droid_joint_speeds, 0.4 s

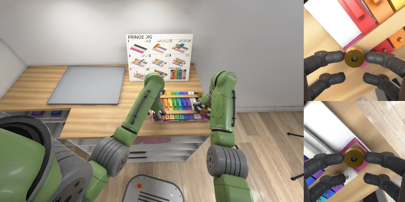R joints -3 -2 70 43 123 144 -116, 541 -176 39, 0 0 -100, -47 -88 0, 27, tips 18 -22 130, 18 22 131, -18 21 131, -18 -21 131. L joints -15 -24 87 47 56 -143 136, 466 96 38, 0 0 -100, -42 -91 0, 27, tips 18 22 131, 18 -22 131, -18 -21 130, -18 21 131. Torso joints 629. Base. Camera 105 17 667, 58 14 -81, 24 -97 0

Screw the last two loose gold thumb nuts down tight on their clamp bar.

[0.05, -0.04, 0.08, -0.06, 0.04, -0.05, -1.36, 0.78, 0.000, 0.000, 0.000, 0.000, 0.000, 0.000, 0.000, 0.000, 0.000, 0.000, 0.000, 0.000, -0.02, 0.00, 0.00, 0.00, 0.00, -0.01, 0.38, 0.78, 0.000, 0.000, 0.000, 0.000, 0.000, 0.000, 0.000, 0.000, 0.000, 0.000, 0.000, 0.000, 0.000, 0.000, 0.000, 0.000]
